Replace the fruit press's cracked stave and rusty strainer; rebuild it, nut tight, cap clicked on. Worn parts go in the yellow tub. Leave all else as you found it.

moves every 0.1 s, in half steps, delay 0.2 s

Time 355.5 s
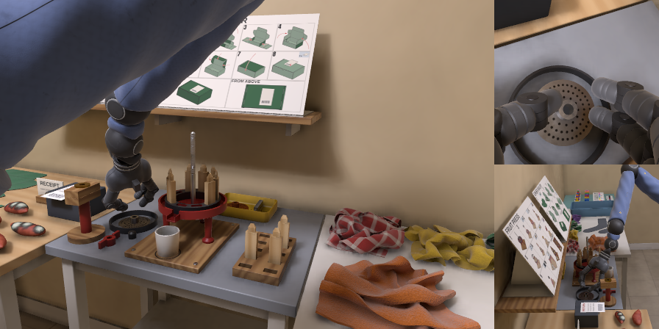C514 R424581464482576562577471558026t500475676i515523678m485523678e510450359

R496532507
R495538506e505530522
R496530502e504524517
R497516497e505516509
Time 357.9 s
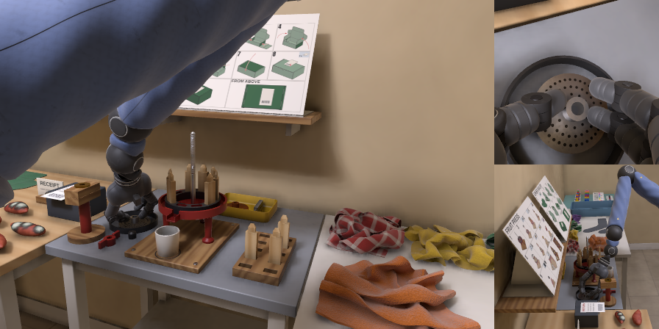C514 R423591465481576562577472558018t500480676i515520678m485521678e511457365

Rt500513495i500490496m500487496
Rt500520490i500484493m500479492
hold
R497498500t500516493i500492497m500479492
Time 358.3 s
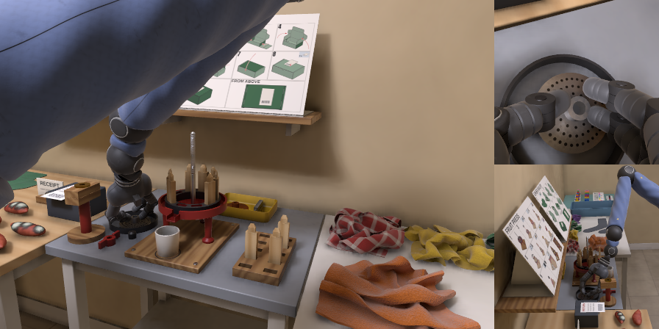C514 R423591465482576562577472558009t500485675i515510675m485522678e511458365

R497480500t500513495i500499501m500482494
R498460499499502502500t500511496i500503502m500483494
R501446498493512502500t500510496m500484495
R505442497489522501500t500505498i500506502m500486495e462442487
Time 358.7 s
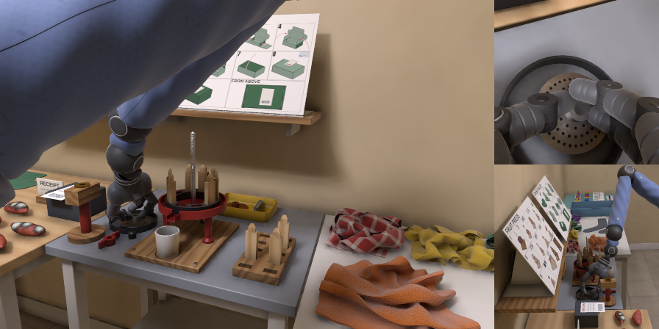C514 R424588465482577562577472557005t500485675i515503673m485522679e511455363

R512438495486530501500t500506498e451432483
R520434491485534503500t500508497i500502501m500485495
R527432489486536501500t500510496m500485495
R529430487486536501500
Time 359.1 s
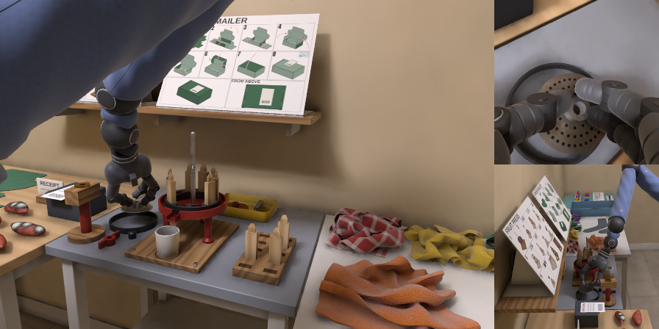C514 R427576463492582557587478544009t500484676i515508675m485521678e503442359

R529432487486538499500t500511496i500498500m500485495e452442476
R526432488488538498500e447444480
R523432491490538497500
R525432489490538497500
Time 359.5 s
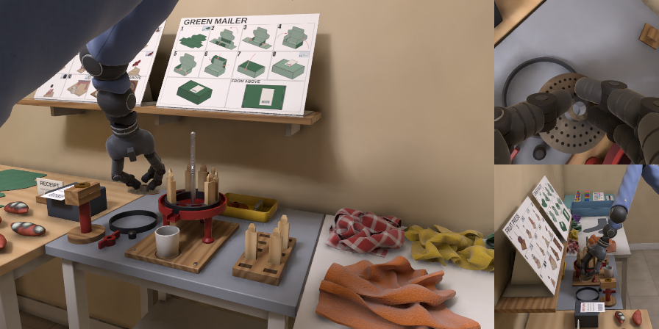C514 R433562461505587550596482521007t500484676i515507675m485521678e494430353

R526432490493538496500
R526432490494540495500
R526434488494540495500e446460487
R527434489497538495500
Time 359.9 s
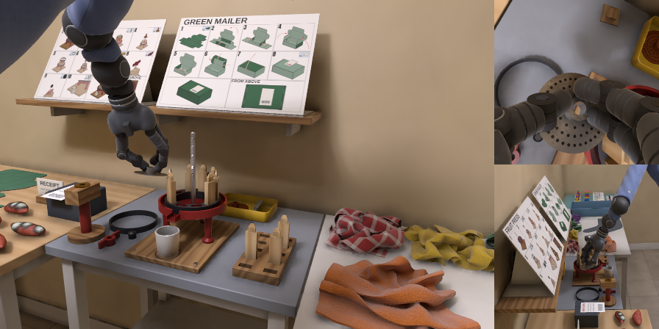C514 R440549458519589542598481496007t500484676i515506675m485521678e485421348

R527434489498538493500
R525432489499538492500
R522432489500540490500
R522434489502538488500
